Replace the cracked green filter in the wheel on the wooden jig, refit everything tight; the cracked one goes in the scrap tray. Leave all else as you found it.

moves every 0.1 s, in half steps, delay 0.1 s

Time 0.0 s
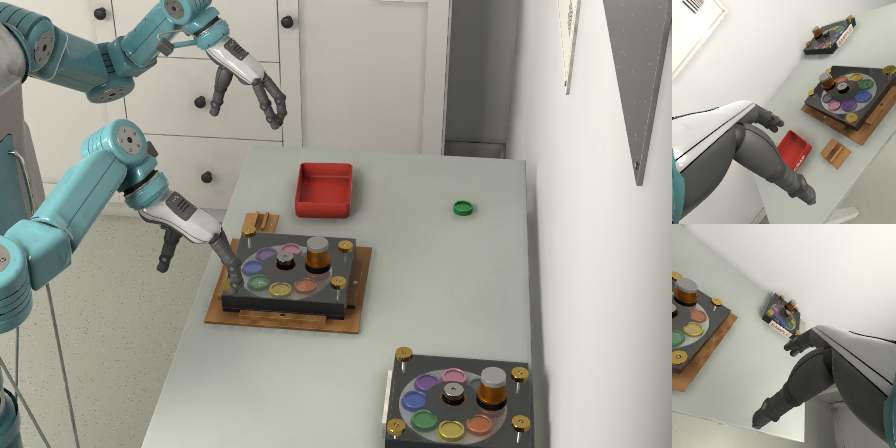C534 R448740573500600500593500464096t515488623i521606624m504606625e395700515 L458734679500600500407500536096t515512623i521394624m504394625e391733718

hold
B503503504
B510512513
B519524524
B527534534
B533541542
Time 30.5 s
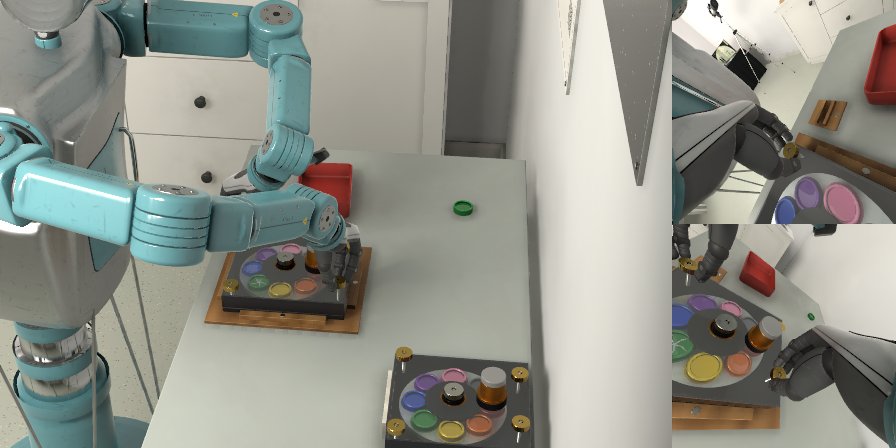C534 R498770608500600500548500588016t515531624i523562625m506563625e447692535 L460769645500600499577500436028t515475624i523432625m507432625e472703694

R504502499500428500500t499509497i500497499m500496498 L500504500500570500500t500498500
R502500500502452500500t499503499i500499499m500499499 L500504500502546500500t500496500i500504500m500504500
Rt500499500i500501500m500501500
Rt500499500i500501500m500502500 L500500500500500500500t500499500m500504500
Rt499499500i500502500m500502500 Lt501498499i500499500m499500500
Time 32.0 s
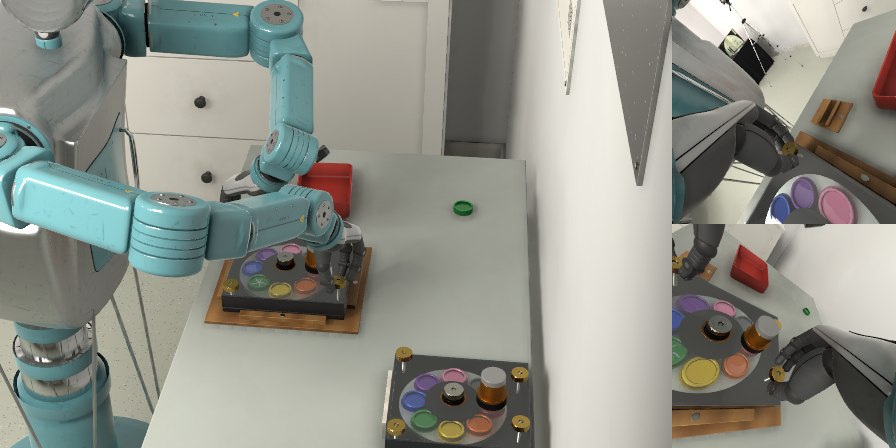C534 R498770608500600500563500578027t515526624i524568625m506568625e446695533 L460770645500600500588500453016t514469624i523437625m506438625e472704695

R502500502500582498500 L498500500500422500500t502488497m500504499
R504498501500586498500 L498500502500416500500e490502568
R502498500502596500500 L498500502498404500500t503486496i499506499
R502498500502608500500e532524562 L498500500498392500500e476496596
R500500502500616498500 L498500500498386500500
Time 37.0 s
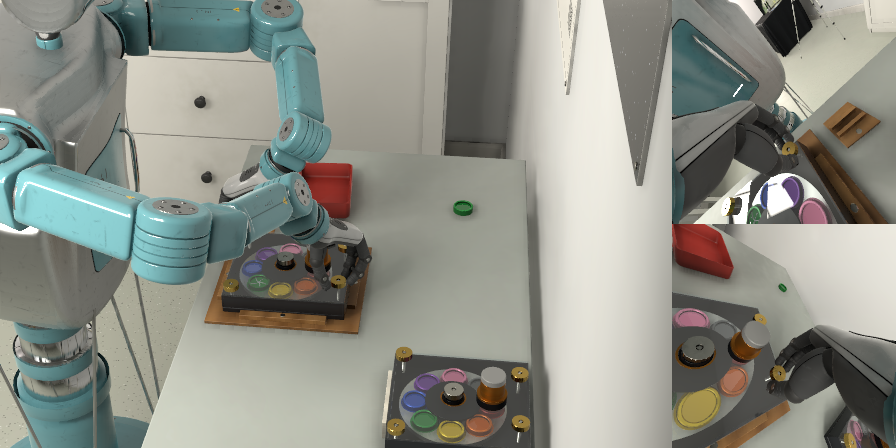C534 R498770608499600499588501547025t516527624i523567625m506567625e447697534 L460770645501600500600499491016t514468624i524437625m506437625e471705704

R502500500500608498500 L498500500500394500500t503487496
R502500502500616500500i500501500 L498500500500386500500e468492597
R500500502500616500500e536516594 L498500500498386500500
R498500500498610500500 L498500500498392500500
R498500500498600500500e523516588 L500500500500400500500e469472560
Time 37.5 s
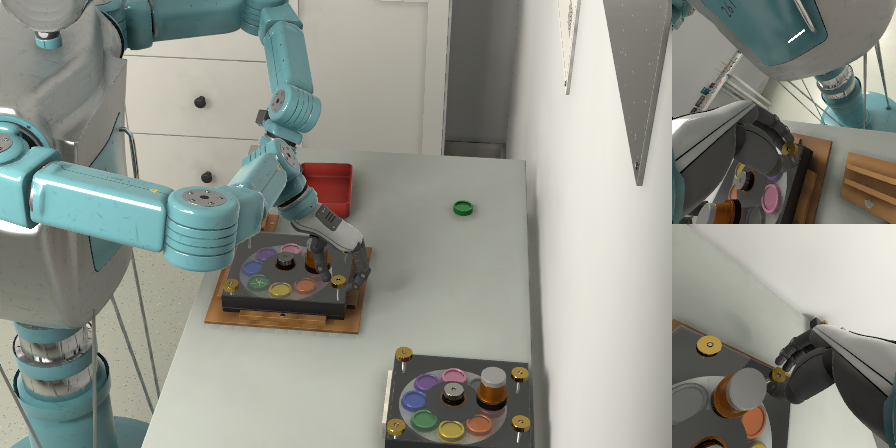C534 R498769609500600501588500453027t515526624i524568625m506568625e454704549 L460770645501600501564499577016t514468624i524437625m507437624e465703726

R498502498498592500500 L500500500500410500500
R500500500498582500500e509512569 L498500498498418500500e476502537
R500502500500576502500e508494565 L498500498498424500500e474540536
R500500500500574500500 L498500498498424500500
R500500500500574500500t500502500i500498500m500498500 L500500498500424500500
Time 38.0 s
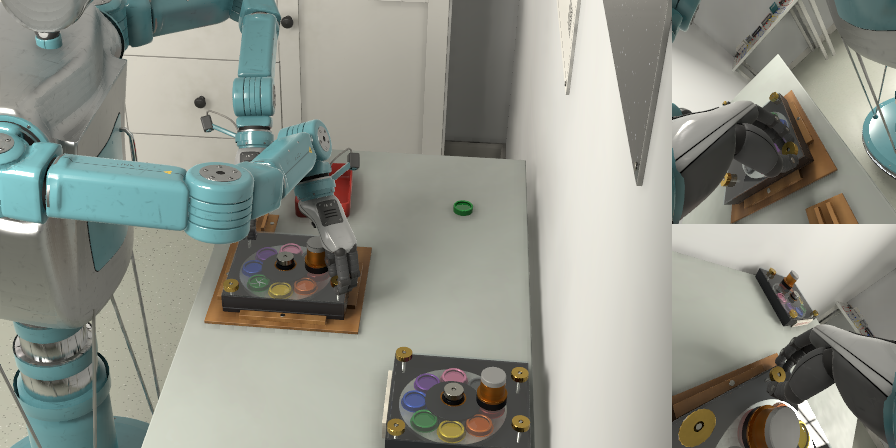C534 R498770608500600500530500405027t515526624i523568625m506568625e457707569 L460770645500600501493499600016t514468624i524437625m507437624e457702738

R498502500500572500500t500504499i500500501 L500500498500426500500
R500502500500558500500t500501500m500499500 L500500498500440500500t502493498i499503499m500503499
Rt500503500i500496500m500496500 Lt500499500i500501500m500501500
Ri500494500 Lt500501500i500499500m500499500
Rt500503501 Lt500501500i500498500m500498500
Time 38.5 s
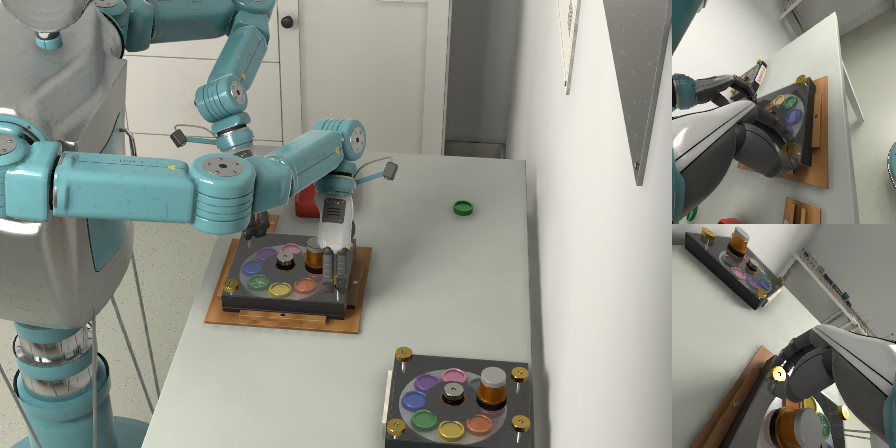C534 R498770608500600500484500401021t516529624i524565625m506564625e457710580 L460770645500600500449500586018t513470624i524437625m507437625e456712738

Rt500501500i500499500m501500500 L502500500500500500500t501501500i500497500m500497500
Rt500507498i500498499m500498499 Lt501502500i500497500m500497500
Rt501513496i499495498m500495498
R500502500500496500500t501514496i499494498m500494498 L500502500500502500500
R500500498500476500500t501514496i499493498m500493498e502488484 L498500500500524500500t500501500
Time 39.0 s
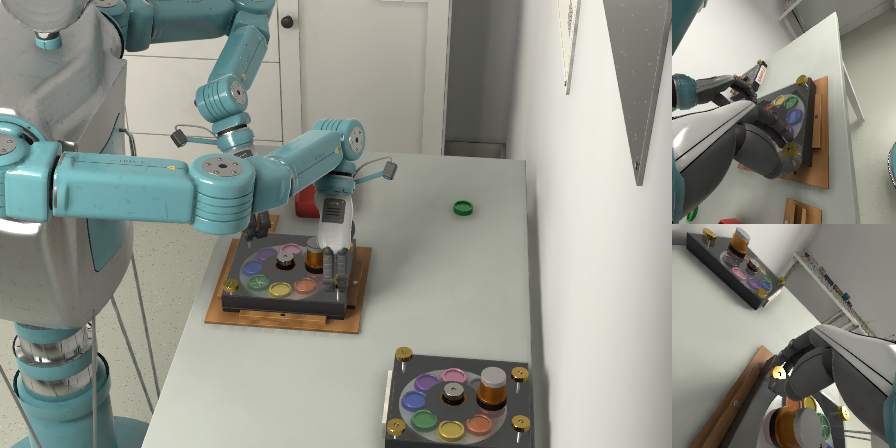C534 R498770609500600500485500401017t516531624i524563625m506563625e457710580 L460770645500600500449500586024t514473624i524434625m507433625e456712738

R500500498500450500500i499493498 L498498500502552500500t501501500i500499500m500499500
R502498498500434500500e504464455 L500498500500568500500t501502500
R502500498500428500500t500513496i499494498 L502500500500572500500
R500500500500424500500t501514496e502464449 L502500502500574500500i500499500
R500500500500422500500 L502500500500578500500
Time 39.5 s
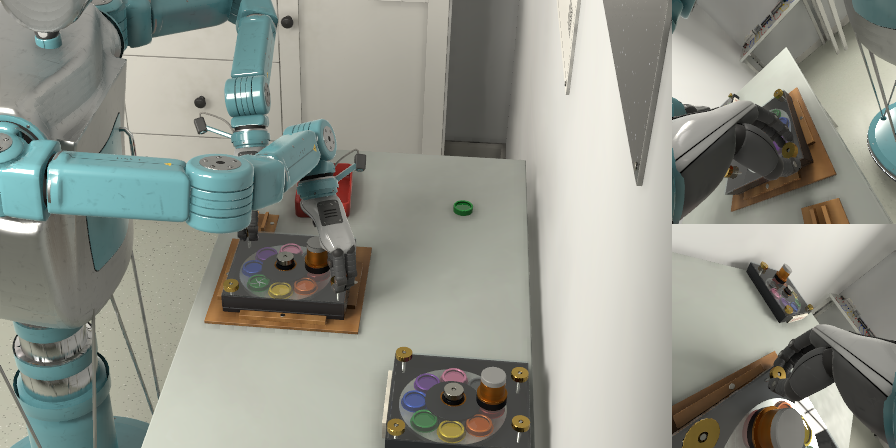C534 R498770609500600500534500406016t516531624i524562625m506562625e458705571 L460770645500600501496499600027t515475624i524433625m507432625e457704739

R500500498500418500500t500513496 L502500500500584500500
R502500498500412500500 L500498498500590500500
R502500500500402500500 L498498498500600502500
R502500500500392500500 L498500498500610502500
R502500500502386502500e466478410 L498500498500616500500e537516411
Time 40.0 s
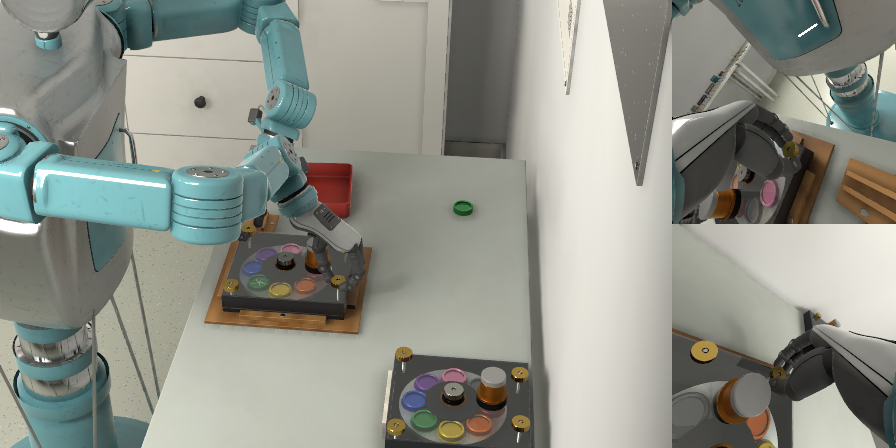C534 R498770608500600499592499460016t516531624i524562625m506562625e456698554 L460769645501600500570499572028t515475624i524432625m507432625e463704729

R500500500502386502500 L498500500500616500500
R500500500502394500500e468478436 L500500500500608500500e526498406
R500500500500404500500 L500502500500596500500
R500500500500418500500 L500500502502582500500
R500502500502430500500 L500500502502570500500
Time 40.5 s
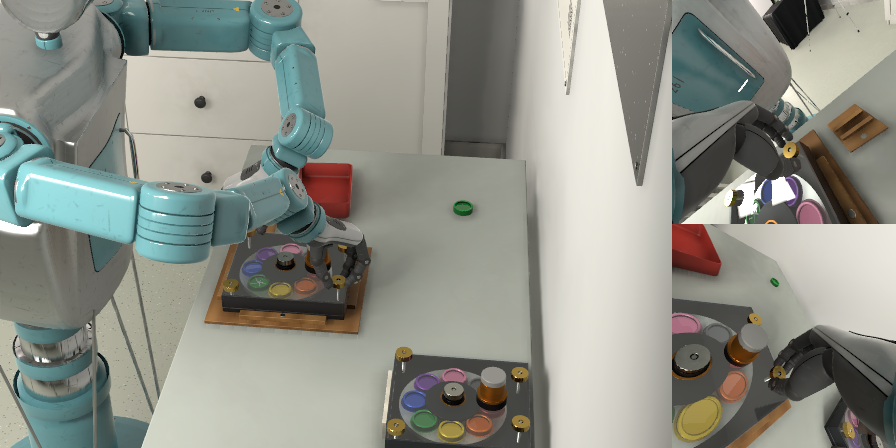C534 R498770608500600499586501551016t516531624i524562625m506562625e448692537 L460769645500600499599500485028t515475624i524432625m507432625e471706706

R500500500502438500500 L500500500500562498500e506490449
R502500500500444500500e500502500 L500502500500556498500
R502500502500448500500e496546486 L500500500500552500500
R500500502500446500500e494580481 L500500500500554500500t500498500i500502500m500502500
R500500500500434500500t500513496e497588494 L500502500500564500500t501497499i499499500m500501500
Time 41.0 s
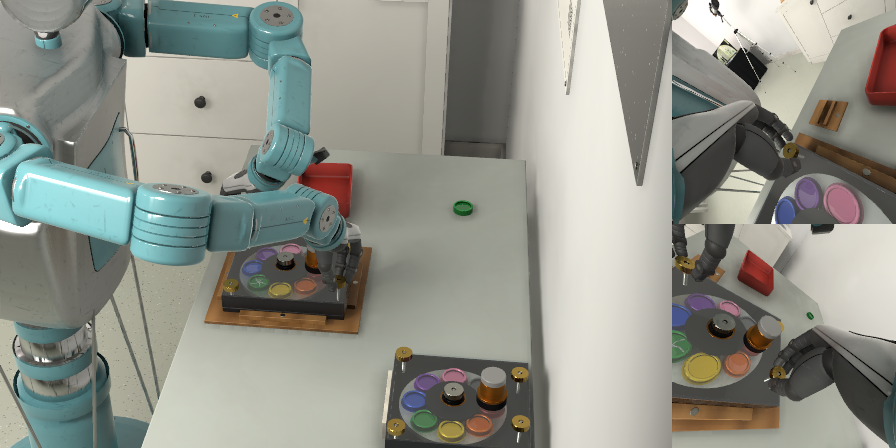C534 R498770608500600500549500587016t516531624i524562625m506562625e447692535 L460769645499600499577500437028t515475624i524432625m507432625e472704694

R500500500500426500500t500511497i499495499m500495498 L500504500500570500500t500499500i500499500
R500500500500448500500t500504499i500498499m500498499 L500502500502548500500t500496501i500503501m500504501
R500500500500482500500t500499500i500501500m500501500 L500500500502514498500t500497501i500503501
R500500500500526500500t500499500i500501500m500501500 L500500500500472498500t500496500i500504500m500504500
R500500500498562498500t500498500i500502500m500502500e489454477 L500500500500440500500i500501499m500501499
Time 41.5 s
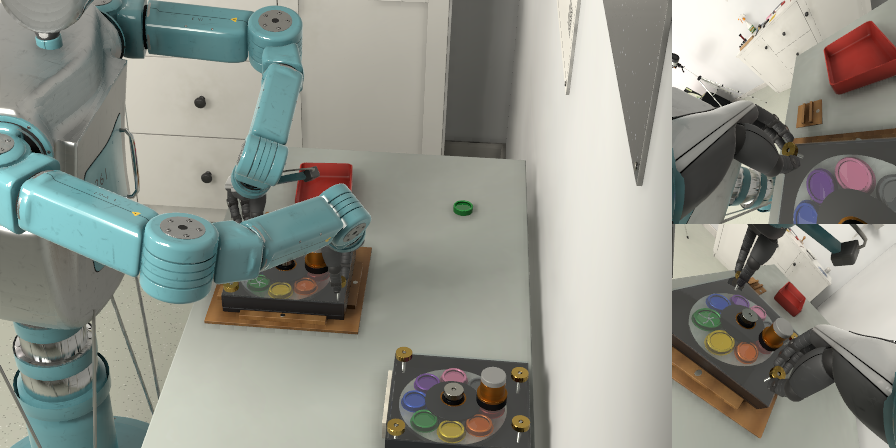C534 R498770608500600500514500599018t516530624i524563625m506563625e448706537 L460770645500600500550500413021t515471625i524435626m507436626e472703688

R500498500500572498500t500498500i500502500m500502500e492430483 L500500500500428500500t501493498i500502499m500503498
R498498500502566500500t500497500i500503500m500503500 L500500502500432500500t502491497i499503499m500504498
R496500502502562502500i500502500e498476496 L500500502500436500500t502489497i499504499m499505498e499504542
R498500502500568502500m500503500e497514494 L500500502500432500500t502488496i499505499
R500500500500578500500t499499500i500501500 L500498502500424500500t502486496m500505498
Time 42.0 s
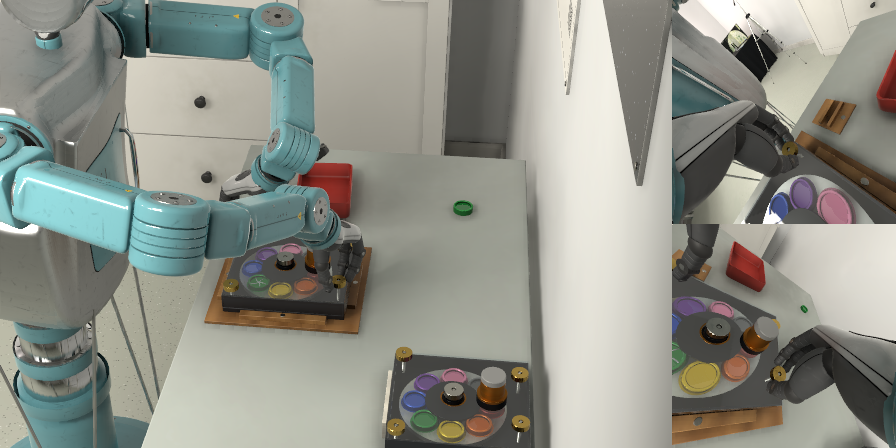C534 R498770608500600500567501575025t516527624i524567625m506566625e446694533 L460770645500600500590500457017t514469624i523437625m506438624e472706696

R502498500500584498500 L498498502498416500500t503486496i499505499e491504570
R504498501500590498500 L498500502498410500500t503486496i499506498m500506498
R502498502500602498500 L498500502498400500500e479500587
R502500502500612500500t500499500 L498500502500390500500
R500500502500616500500e537520586 L498500502500384500500e464490597
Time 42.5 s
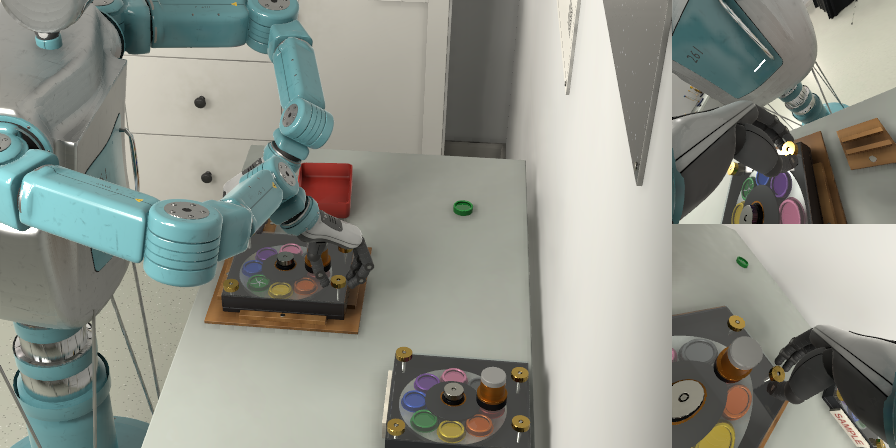C534 R498770608500600500600500502027t515526624i524568625m506568625e449702538 L460770645501600500594499535016t514468624i523437625m506438624e469706714

R500500500500614500500e534510596 L498500500498384500500
R500500500498606498500 L498500500498394500500
R498500500498596500500e518520582 L498500500498404500500
R498502500500586502500 L498500500498414500500
R500502500500578502500e508500565 L498498500498422500500e478508533
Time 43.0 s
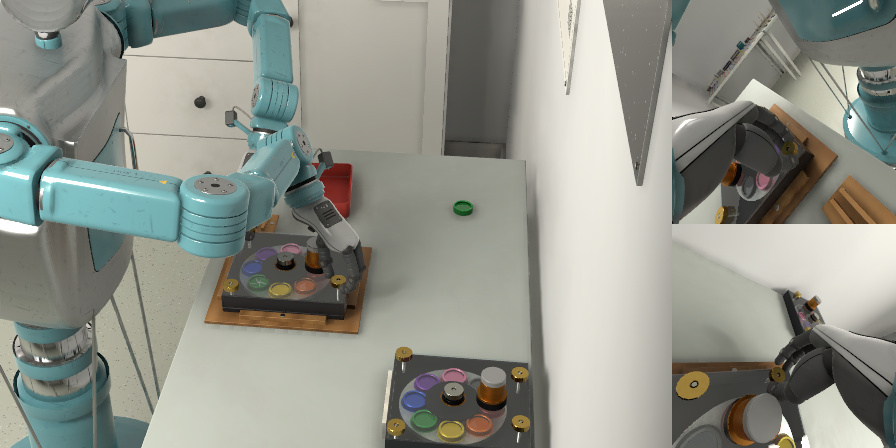C534 R498769608500600500560500420028t515525624i524568625m506568625e456706560 L460770645501600501526499597016t514468624i523437625m506438624e460702734

R500502500498576500500e506490564 L498500498498426500500
R500498502498574498500t500501500i500498500m500498500 L498500498498424500500
R500500500500572500500t500502500i499499500m500499500 L498500498500426500500
R500504500500568500500t500507499i499497499m500497499 L500500498500430500500t502489497i500505499m500505498
R500502500500544500500t500503500i500497500m500496500 L500498498498454500500t501496499i500502500m500502500
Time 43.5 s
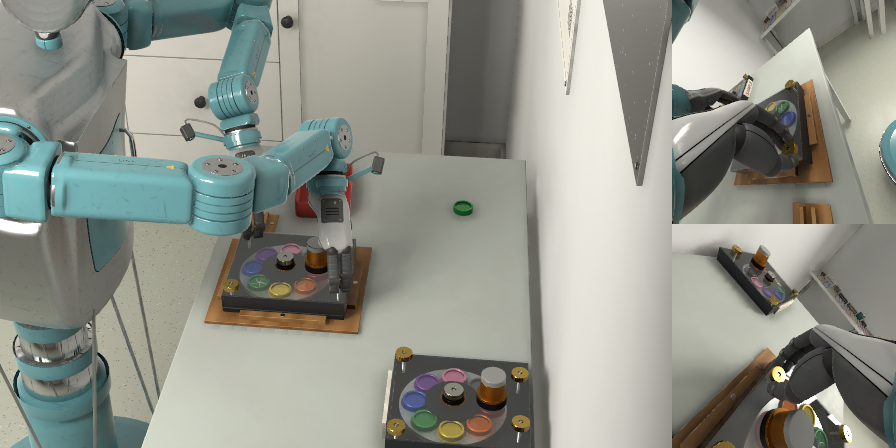C534 R498769609500600500503500400026t515526624i524567625m506567625e458708576 L460770645500600501467499594016t514468624i523437625m506438625e456708739

R500502500500512500500t500503500i500497500m500496500 L500498498498484500500t500501500i500499500m500499500
R500500498500476500500t500497501i500497501m500497501 L500500498500522500500i499498500m500499500
R500500498500448500500t500502500i500500499m500499500e503480463 L498498498502552500500t500501500i500498500m500498500
R500500500500432500500t501509498i500498499m500498499e505460457 L498498500502568500500t501501500i500497500m500497500
R500500500500426500500t501515496i499496498m500495497 L500498500500574500500t500502500i500497500m500497500
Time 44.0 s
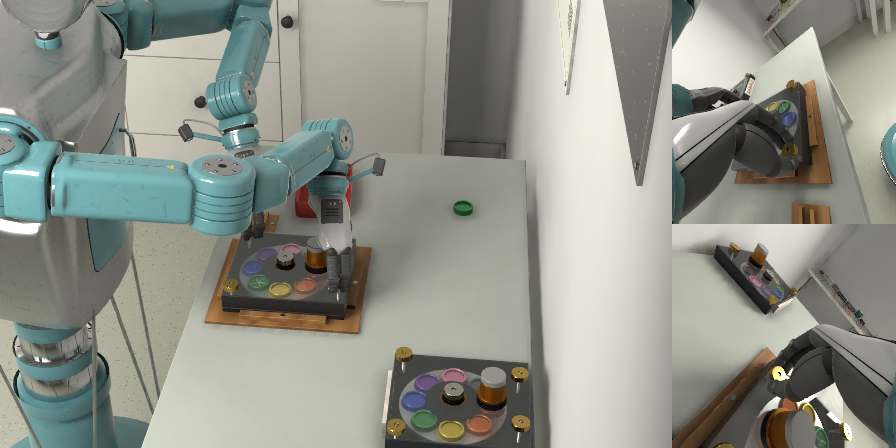C534 R498770608500600500508500400020t515529624i524563625m506563625e457709576 L459769645501600501470499595021t513471624i523435625m506436625e456709739

R500500498500424500500e499466446 L502500500500576500500i500499500
R500500498500422500500t500514496i499494499m500493497 L502500500500578500500t500502500i500501500m500498500e519482475
R502498498500418500500t499513496 L502500500500582500500t501502500i501500500
R502498498500412500500 L500500500500590502500i500499500
R502500498500402500500 L498500498500600502500m500499500
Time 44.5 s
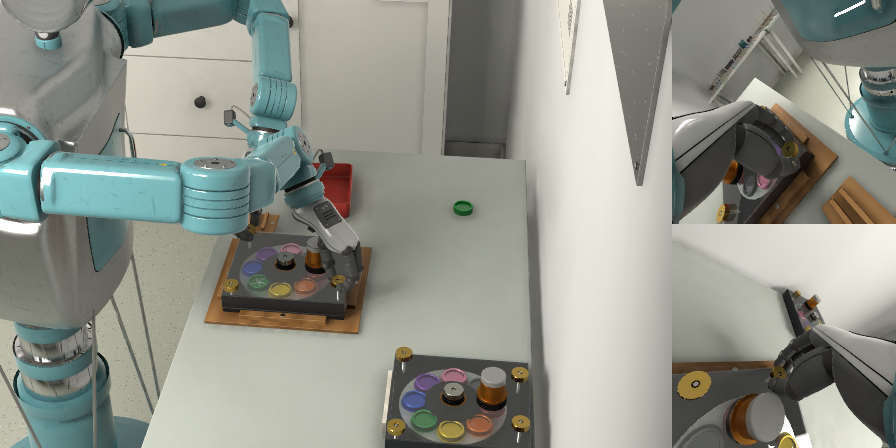C534 R498770609500600499571500430016t516531624i523562625m507562625e457700563 L460770645501600500539499592025t514474624i524434625m506433625e460702735

R502500498500392500500 L498500498500610502500
R502500498500386502500 L498500498500616500500e537512411
R502500498500384502500e463478416 L500500498500616500500
R500500498502392500500 L500500500500608500500i500499500
R500500498502402500500e474474457 L500500500500596500500e519496415
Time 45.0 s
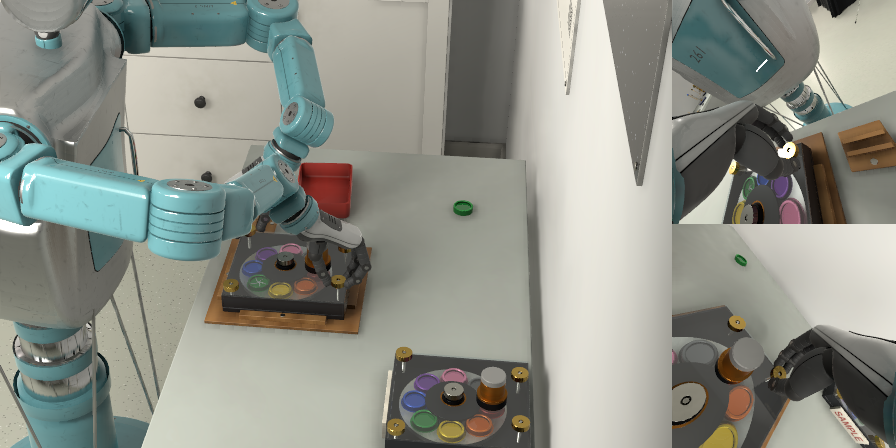C534 R498770609500600499598501520016t516531624i523562625m507562625e451695542 L460769645500600499598500518027t514474624i523433625m506432625e469706715

R500500500502418500500 L500500500500582498500t501501500
R500500500502430500500 L500500500502570498500
R502500500500438500500 L500500502502562500500
R504500499500444500500e500502500 L500500502500556500500
R504500499500448500500e496550484 L500500500500552498500
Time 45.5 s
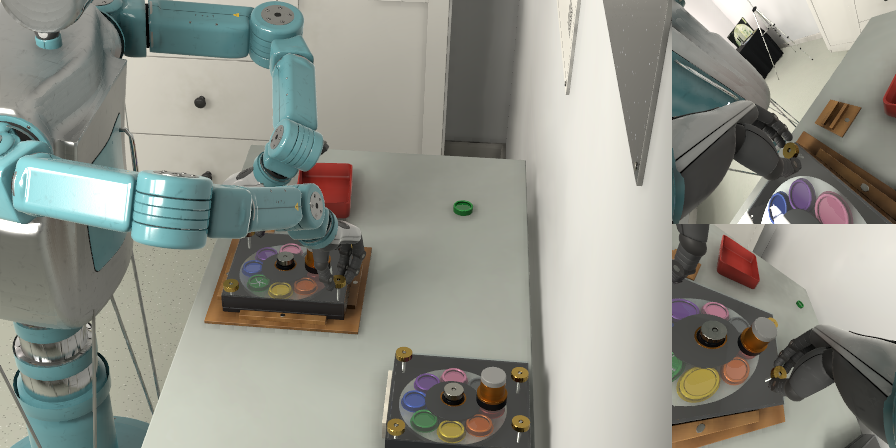C534 R498770608500600499564500577016t516531624i523562625m507563625e448688537 L460769645499600500588500452028t515475624i523432625m506432625e472706698

R502500500500446500500e496582482 L500500498500554498500t500497500i500502500m500502500
R502500500500434500500e497590494 L502502498500564500500i500499500m500501500e501486462
R502500500500426500500t499511497i500496499m499495499 L502504502500570500500t500499500i500500501
R500500500502448500500t500504499i500498499m500498499 L500502502500548500500t500496500i500503500m500504500
Rt500499500i500501500m500501500 L500500500
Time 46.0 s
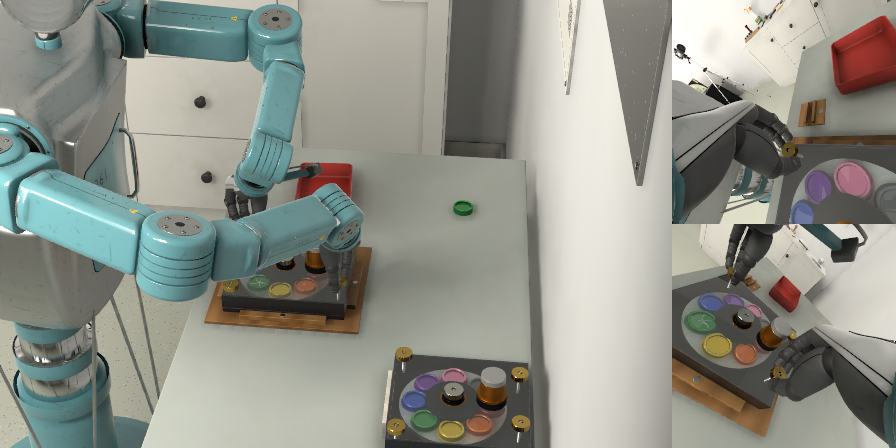C534 R498770608500600500514500599016t516531624i524562625m506562625e447704535 L460770645500600499550500413025t515473624i523432625m506433625e472703689

Rt500499500 Lt500496500i500505500m500504500
Rt500499500i500502500m500502500 Lt500499500i500499500m500499500
Rt500498500i500503500m500503500 Lt500495498i500501499m500502499
Ri500503500m500503500 Lt501491497i500503499m500504498
Rt499498500 Lt501490497
R500500500500516500500i500502500 L500500502502484500500t501490497i500504499m500504498
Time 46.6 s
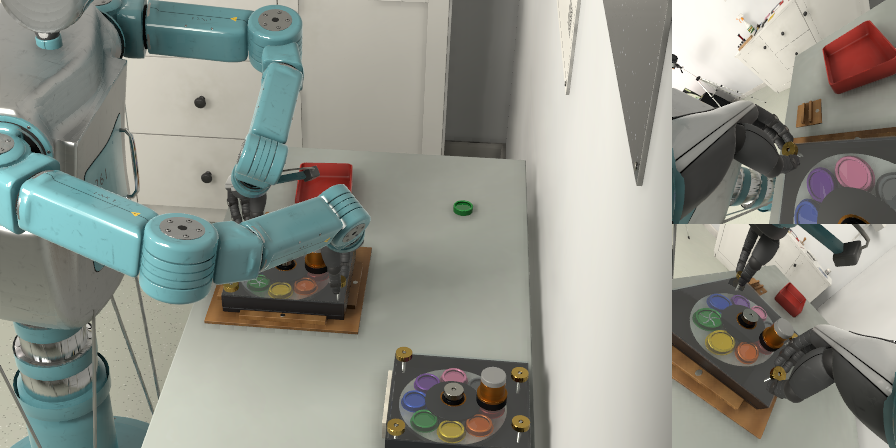C534 R498770608500600500511500599023t516527624i524565625m507566625e448706536 L460770645499600499547500412018t515470624i523436625m506437625e472703688

R502498500498546500500m500501500 L500500502500454500500t501490497
R500496500498568500500t499499500i500502500m500501500e492440481 L500500502500432500500t502487497i499504499m499505499
R500496500500570500500m500501500 L498500502500430500500t502486496i499505499m499506498
R498498500502564500500 L498500502500434500500e499502538
R496502502502564502500e498494496 L498500500500434500500
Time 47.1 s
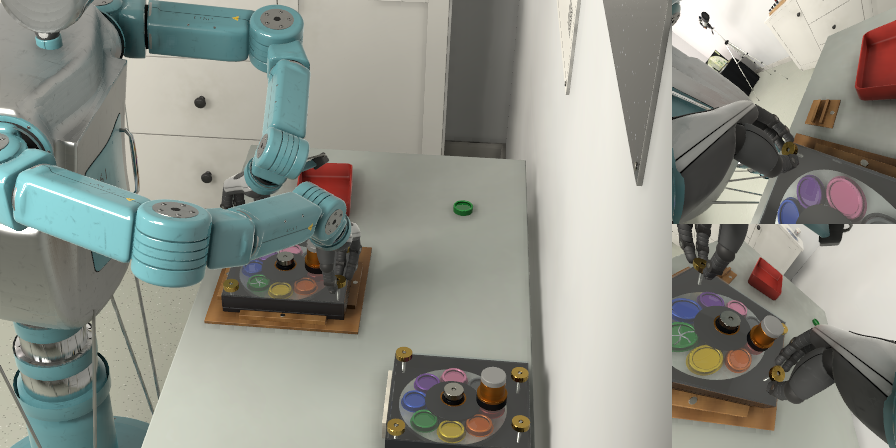C534 R498769608500600499543501590026t515526624i524568625m507567625e447697534 L460770645500600499574500432017t515469624i524437625m506437625e472705694

R498500502500572500500 L498500500500426500500
R502500500500582500500 L498500500500420500500
R504496501502586498500 L498500502498414500500e489504572
R502498502502594498500 L498500500498406500500
R502498500500608498500 L498500500500394500500e475498592
